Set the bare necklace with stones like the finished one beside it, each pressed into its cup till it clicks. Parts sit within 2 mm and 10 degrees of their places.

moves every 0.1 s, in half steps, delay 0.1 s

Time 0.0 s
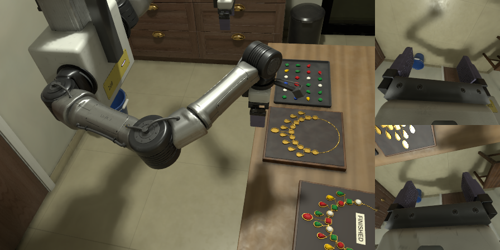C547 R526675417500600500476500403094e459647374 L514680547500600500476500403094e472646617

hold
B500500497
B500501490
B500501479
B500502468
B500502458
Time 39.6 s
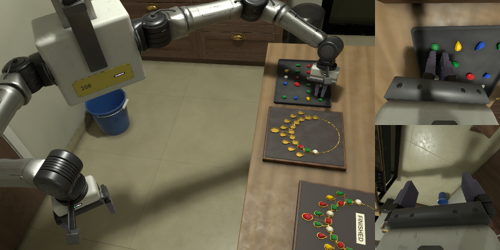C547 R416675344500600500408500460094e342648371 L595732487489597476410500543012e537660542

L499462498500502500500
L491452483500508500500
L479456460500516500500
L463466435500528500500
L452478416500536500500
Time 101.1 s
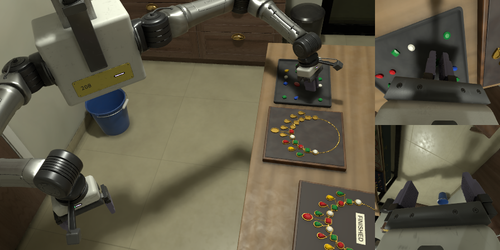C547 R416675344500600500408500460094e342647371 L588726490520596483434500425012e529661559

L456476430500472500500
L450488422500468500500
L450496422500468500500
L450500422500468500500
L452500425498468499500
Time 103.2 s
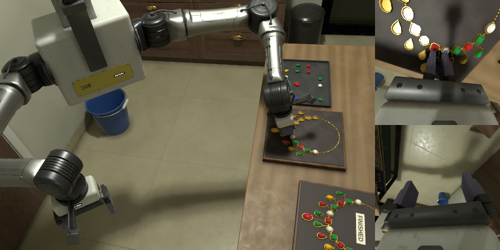C547 R416675344500600500408500460094e342648371 L555725439526597501503501400012e543658517

L499512502
L500510500
L500508500
hold
hold
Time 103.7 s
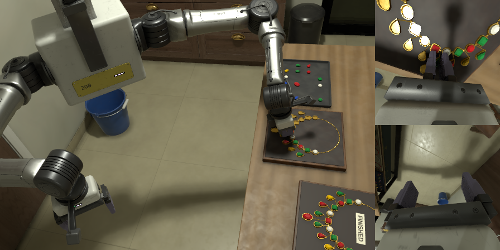C547 R417675344500600500408500460094e342648371 L555727439526597502505500400012e543659516

L502510501
L502516501
L501518502
hold
L504518501
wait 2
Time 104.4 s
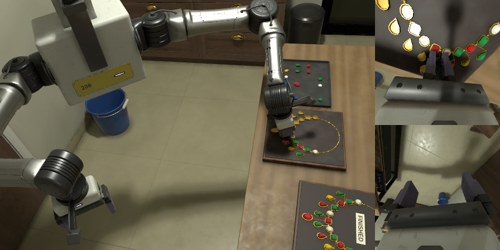C547 R417675344500600500408500460094e342648371 L555727439525597502505500400012e543659516

L502508501
L501500502
L499498502
hold
L500498500
hold
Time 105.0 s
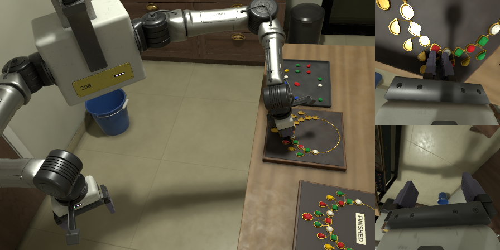C547 R416675344500600500408500460094e342648371 L555727439526597502505500400012e543659516

hold
L500498500500500500510
L500500500500500500509
hold
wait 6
L500486500
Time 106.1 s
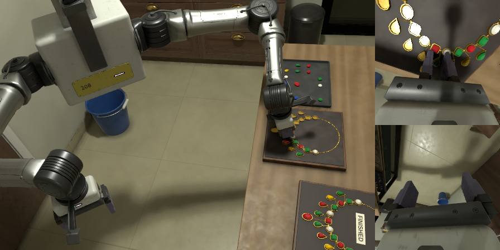C547 R416675344500600500408500460094e342648371 L555727439526597502505500400021e543659516

L501472504500502500500
L506472521500508500500
L512482541500516500500
L517492568500528500500
L520494586500536500500
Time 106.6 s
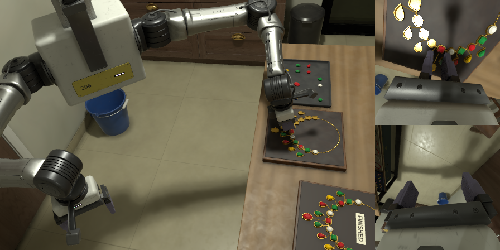C547 R416675344500600500408500460094e342648371 L556722444526597499497500400021e542658522

L523498597500540500500
L523500597500540500500
L523500595500540500500e458510602
L521500594500540500500e454516597
L521500594500540500500e451516594
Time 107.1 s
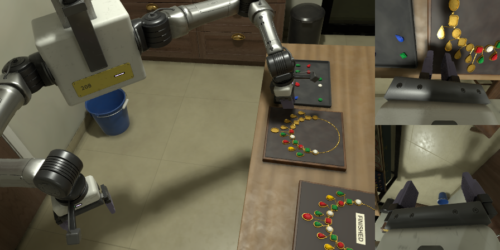C547 R416675344500600500408500460094e342648371 L562721469524597490462500407021e535660549

L521500596500540500500e450510583
L523502597500540500500e448506576
L523500597500540500500e444508573
L521500596500540500500e445510565
L519504596502540499500
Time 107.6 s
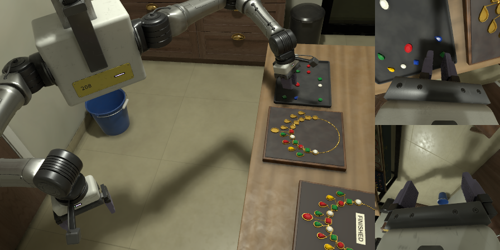C547 R416675344500600500408500460094e342648371 L568721494519596482432499427021e521662571

L517512587502536499500
L515522576500532500500
L512526558500524500500
L507526538500516500500
L505522518500508500500e494508505
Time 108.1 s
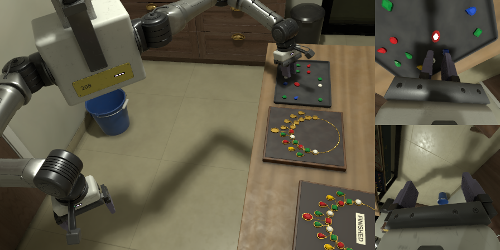C547 R416675344500600500408500460094e342648371 L572726513514597478415500448021e511663581

L503520505e498512501
L500512500e503506497
hold
hold
hold
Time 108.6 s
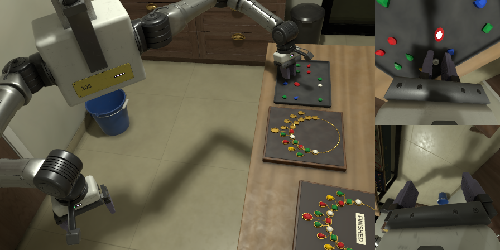C547 R416675344500600500408500460094e342648371 L572729515513597477414500450021e511665582

L500508500
L500514500
L500514500
L500510500
hold
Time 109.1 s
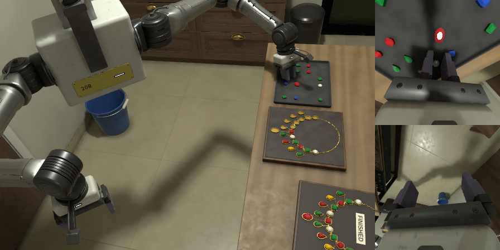C547 R416675344500600500408500460094e342648371 L572731515513597477414500450021e511665581

hold
L500500500500500500480
hold
hold
hold
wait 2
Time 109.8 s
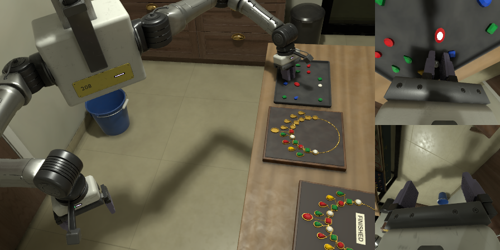C547 R416675344500600500408500460094e342648371 L572732515513597477414500450014e511665581

hold
hold
L500480500
L499462498500502500500
L496452478500514500500
L491456453500526500500
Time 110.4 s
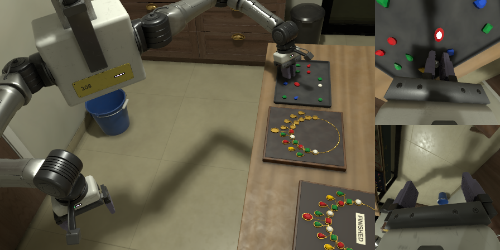C547 R416675344500600500408500460094e342648371 L572728514513597477413500450013e511664582

L488466423500534500500e535498467
L485478404500536500500e545502455
L484488393500536500500e552496445
L483496392500536500500e555492437
L484500395500536500500e555494429
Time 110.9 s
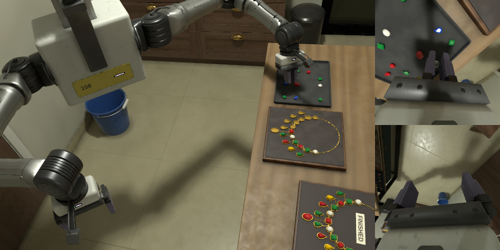C547 R416675344500600500408500460094e342648371 L569720495506597475403500476013e520663573

L484500395500536500500
L484500395500536500500
L484500395500536500500
L483500397498536499500
L483500399498536499500
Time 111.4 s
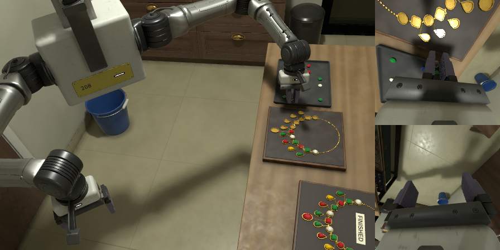C547 R416675344500600500408500460094e342648371 L564721468498597475400500508013e533660553

L482506407500536500500
L485510420500536500500
L489512440500536500500
L493512462500532500500
L495516482500520500500
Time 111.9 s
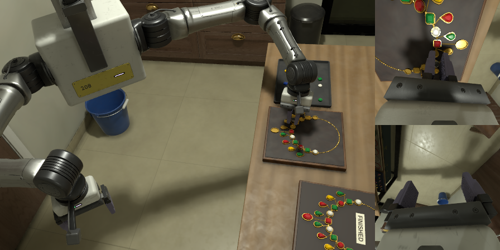C547 R416675344500600500408500460094e342648371 L560722445489597476408500540013e540659532

L497516495
L499512502
L501504502500500500500
hold
hold
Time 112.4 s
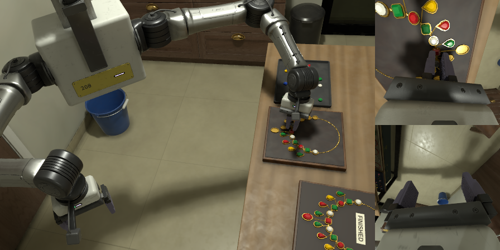C547 R416675344500600500408500460094e342648371 L560725443487597477412500548013e541659528

L498504499
L498508499
L498512499
L501510498
L501506498
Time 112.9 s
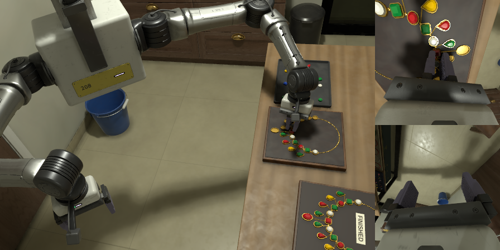C547 R416675344500600500408500460094e342648371 L560727443487597478412500548013e541659528

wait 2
L498510499
L499514498
L499516498
L499518498
hold
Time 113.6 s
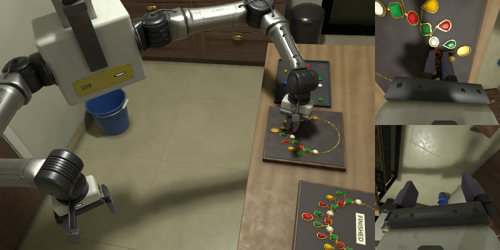C547 R417675344500600500408500460094e342648371 L560727443487597478412499548013e541659528

hold
hold
L498506499
L500498500
L500496500
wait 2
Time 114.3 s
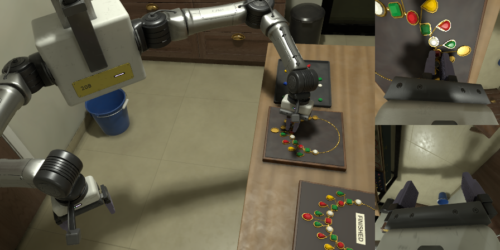C547 R416675344500600500408500460094e342648371 L560727443487597478412500548013e541660528

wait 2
L500498500500500500510
L500500500500500500507
hold
L500500500
hold
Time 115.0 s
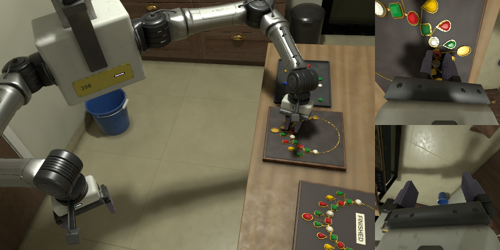C547 R416675344500600500408500460094e342648371 L560727443487597477413500548023e541660528

hold
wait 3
L500486500
L501472504500498500505
L506472521500492500500
L514484542500484500500
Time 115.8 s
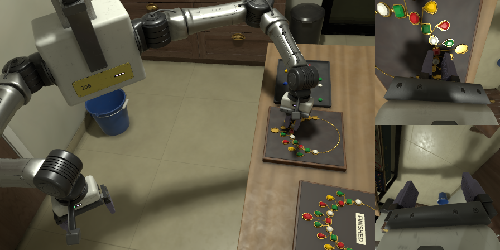C547 R416675344500600500408500460094e342648371 L560723443487597477412500547020e541659529

L525492570500472500500
L531494591500464500500
L534498602500460500500
L534500602500460500500e464510583
L534500600500460500500e462514578
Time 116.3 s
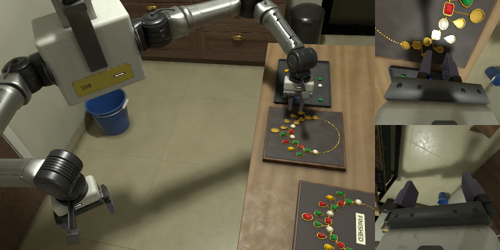C547 R416675344500600500408500460094e342648371 L567722464495597475402500521025e536659546

L532500600500460500500e461512572
L534500602500460500500e458508571
L534504602500462500500e461506561
L530512593500466500500e463508552
L526520581502470501500e469508541
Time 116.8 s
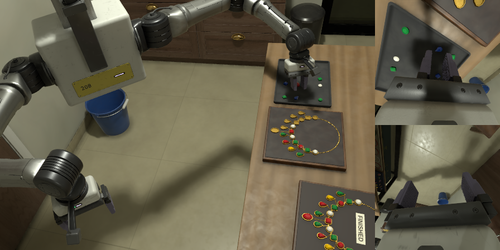C547 R416675344500600500408500460094e342648371 L576722490504596474401500486025e526662565

L519526560502476501500
L515526540500484500500
L509524519500492500500
L502518507
L500512500
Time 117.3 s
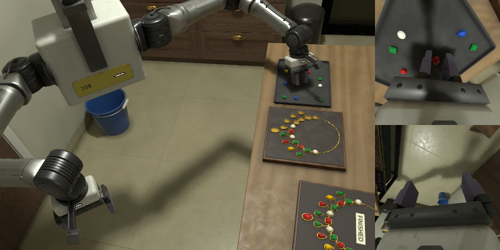C547 R416675344500600500408500460094e342648371 L579728502507597475404500470025e521663571

hold
hold
hold
L501508498
L501514498
L500514500
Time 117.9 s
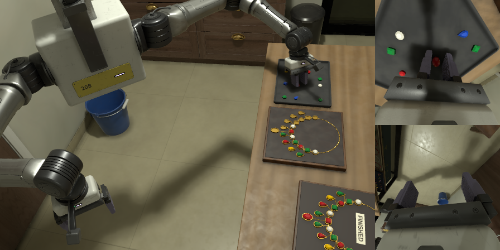C547 R416675344500600500408500460094e342648371 L580730502507597475404500471025e522663570

L498510499
L498506499
hold
hold
L500500500500500500475
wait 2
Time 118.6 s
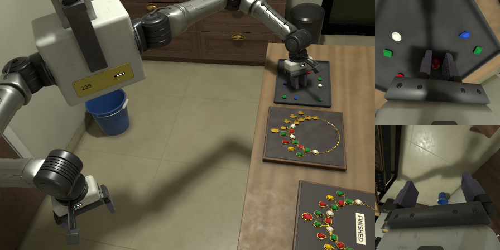C547 R416675344500600500408500460094e342648371 L579732502507597475404500471025e522663570

hold
hold
hold
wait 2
L502480501
L499460498500498500500
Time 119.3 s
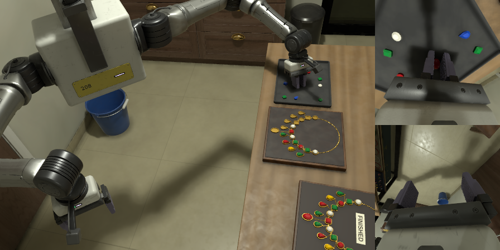C547 R416675344500600500408500460094e342648371 L579732502507597475404500471017e522663570

L491454483500492500500
L482458463500484500500
L471466437500476500500
L462476419500470500500e521500473
L458488412500466500500
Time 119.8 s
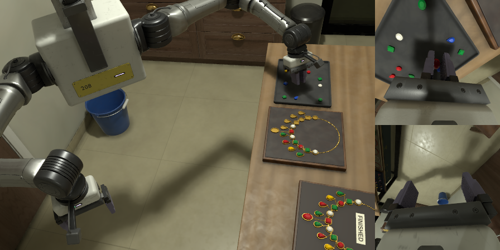C547 R416675344500600500408500460094e342648371 L576722495510597476408500461017e522662569

L456496411500464500500
L455500413500466500500
L456500411498466499500
L457500414498464501500
L455500413499464502500
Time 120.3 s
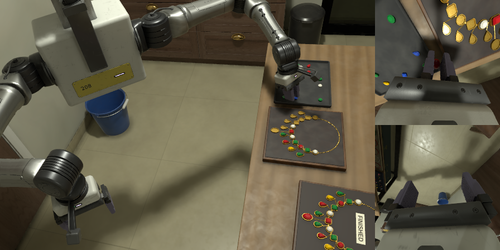C547 R416675344500600500408500460094e342648371 L565720472517597481424501435017e531660557

L455500413500464500500
L457502416500466500500
L461506423500468500500
L464512433500472500500
L473514450500480500500
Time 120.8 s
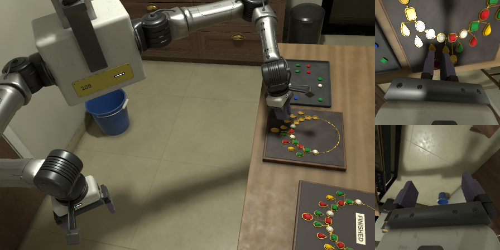C547 R416675344500600500408500460094e342648371 L553721450522597487448500415017e539659536

L481512467499486502500e510496459
L492514485e505496476
L499514496e501500490
L499512502e501502496
L499504502
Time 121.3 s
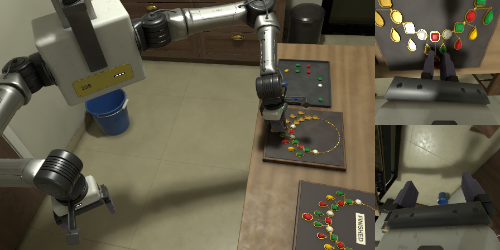C547 R416675344500600500408500460094e342648371 L549725442523597489457500410017e542659526

hold
L502500501501498498500
hold
L500500500500500500500
hold
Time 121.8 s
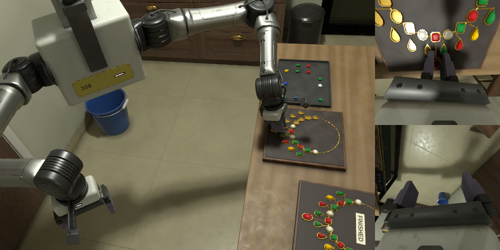C547 R416675344500600500408500460094e342648371 L549725443524597489458500409017e542659526

hold
L500504500
L500508500
L498512499
L500510500
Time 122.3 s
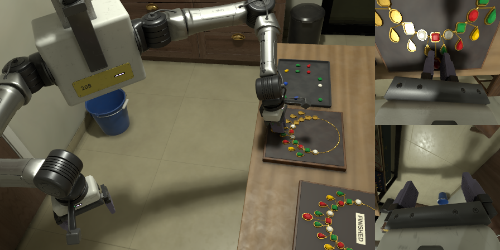C547 R416675344500600500408500460094e342648371 L549726443523597489458500409017e542659526

L500506500
L500504500
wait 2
L500510500
L500514500
L502516501
L502518501
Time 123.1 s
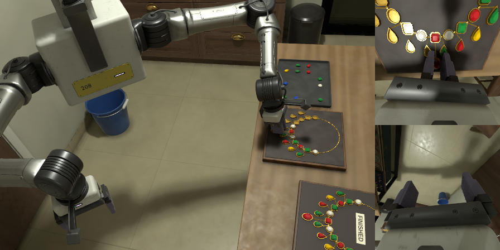C547 R417675344500600500408500460094e342648371 L549727442523597489458500409017e542659526

hold
hold
hold
L500506500
L500498500
L500496500
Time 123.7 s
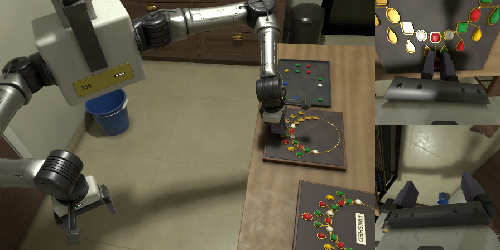C547 R417675344500600500408500460094e342648371 L549727443523597489458500409017e542659526

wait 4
L500498500500500500510
L500500500500500500507
hold
hold
hold
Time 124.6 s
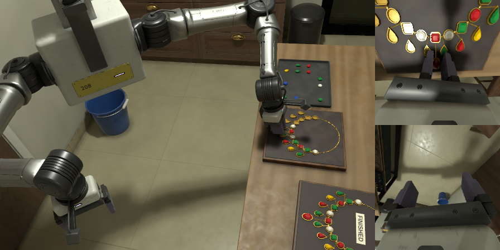C547 R416675344500600500408500460094e342648371 L549727443523597489458500409024e542659526

hold
hold
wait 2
L500484500
L501470504500500500497
L508472521500502500500
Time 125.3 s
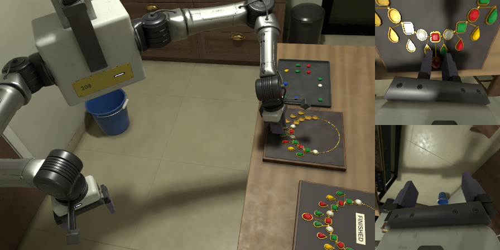C547 R416675344500600500408500460094e342648371 L549725442523597489458500409024e542659526

L518484543500504500500
L531492570500506500500
L539494591500508500500
L544498601500508500500
L543500601500508500500
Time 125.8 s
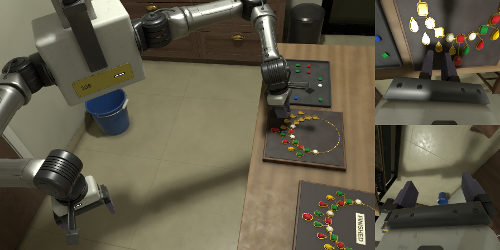C547 R416675344500600500408500460094e342648371 L556721458523597488453500411021e538659541

L543500601500508500500e457508587
L543500601500508500500e454514584
L543502601500508500500
L544502601500508500500
L545500599501508498500
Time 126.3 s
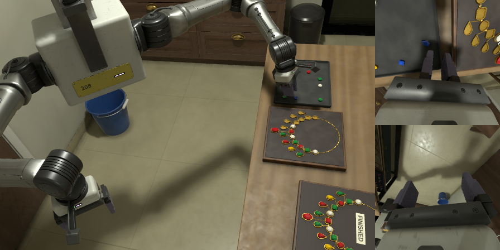C547 R416675344500600500408500460094e342648371 L567722485522597486447500415021e527662563

L545500599501508498500
L543500601502508501500e458504548
L543500601502508501500e463510539
L543500601500510500500
L543502599500510500500
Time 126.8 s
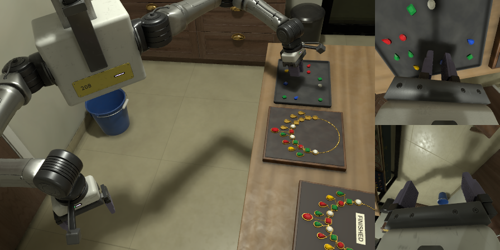C547 R416675344500600500408500460094e342648371 L579722511521597485441500419021e516663577

L539510591500508500500
L533520577501506498500
L524526558501504498500
L517526539
L509524519500502500500e501514498
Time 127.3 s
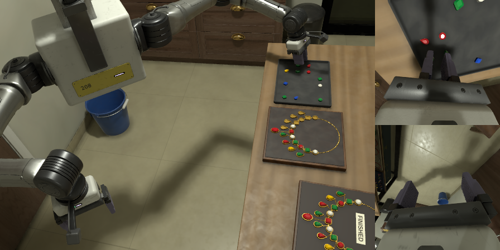C547 R416675344500600500408500460094e342648371 L587726531520597483436500423021e511663581

L504520507
L500512500
hold
hold
L500500500
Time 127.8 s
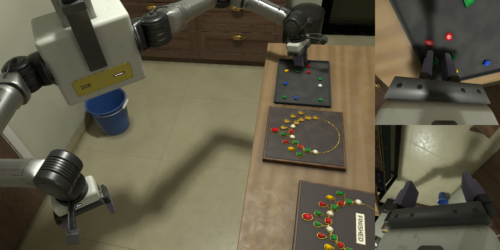C547 R416675344500600500408500460094e342648371 L588729532520597483435500424021e511665581

hold
L500508500
L500514500500498500500
L500514500
L500510500
hold
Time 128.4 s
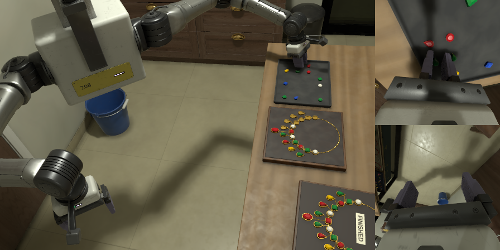C547 R416675344500600500408500460094e342647371 L588731532520597483436500423021e511666581

hold
L500500500500500500480
hold
hold
hold
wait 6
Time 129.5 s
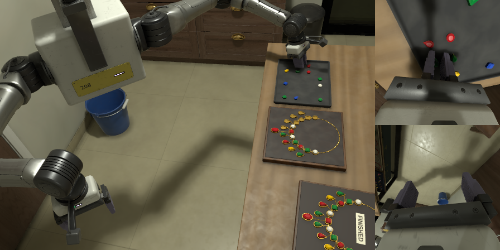C547 R416675344500600500408500460094e342647371 L588732532520597483436500423013e511666581

hold
hold
L500480500
L499462496
L493454481
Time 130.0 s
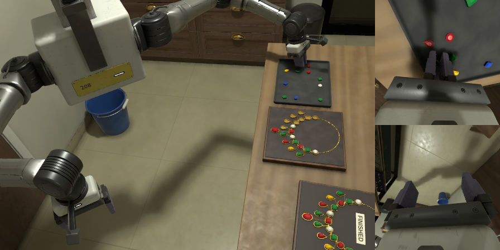C547 R416675344500600500408500460094e342647371 L588729532520596483436500423012e511665581

L485456460500498500500
L475466430500496500500
L469478411500494500500e523498480
L466490400500494500500
L466496400
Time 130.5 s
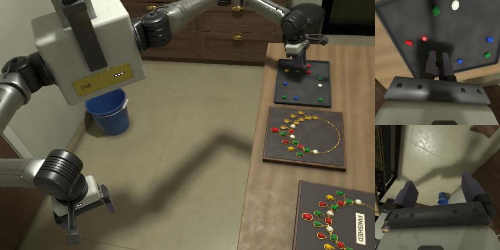C547 R416675344500600500408500460094e342648371 L583721517521596484439501421012e513662580

L465500402499496502500
L465500402499494502500
L463500401500494500500
L463500401500494500500e542500446
L465500402e540504443
